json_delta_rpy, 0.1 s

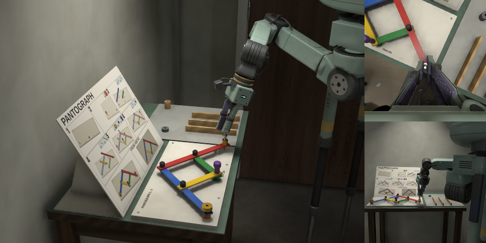R 597 -179 91, 31 -13 -94, -43 -90 -2, 7. Base. Camera 1481 759 706, -55 -72 -42, -79 61 0

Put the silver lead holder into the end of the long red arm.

{"arm": {"grip": 0.21}}
